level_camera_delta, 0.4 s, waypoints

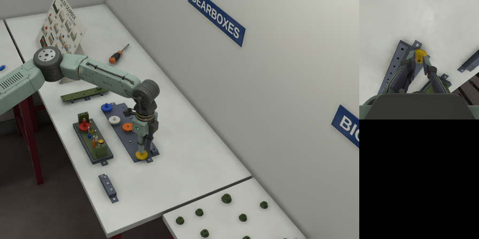R -35 1054 1039, 0 100 0, -51 0 -86, 18. Base. Camera 1921, 6 66 75, 100 -9 0

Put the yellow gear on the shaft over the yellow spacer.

R500517501500501500500 B499500500
